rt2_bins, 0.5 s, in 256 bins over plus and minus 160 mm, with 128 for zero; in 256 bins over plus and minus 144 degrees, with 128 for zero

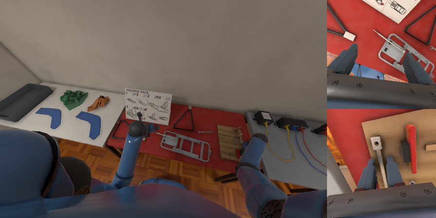R 472 -567 29, -2 -14 -99, 3 99 -14, 24. L 426 155 252, 46 -8 -88, 24 -95 21, 94. Base. Camera 105 13 902, 61 10 -78, 17 -99 0

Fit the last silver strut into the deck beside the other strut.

0 128 128 127 128 128 128 255 128 128 128 128 128 128 0 128 128 128
